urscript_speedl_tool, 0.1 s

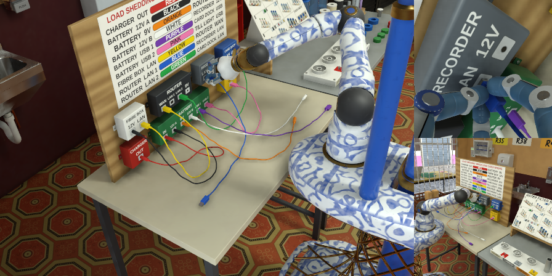R -51 784 1438, -68 54 51, 43 84 -32, 4, tips 0 -2 142, 13 6 146, -12 5 146. Base. Camera 975, -5 60 80, 100 8 0

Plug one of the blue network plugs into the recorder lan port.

speedl(in_tool([0.000, -0.007, 0.016, 0.00, 0.00, 0.00]), a=5)
rq_move(255)
set_thumb([0.000, -0.055, 0.023])
set_index([0.051, 0.033, 0.034])
set_middle([-0.056, 0.034, 0.034])
set_base([0.000, 0.000, 0.00])
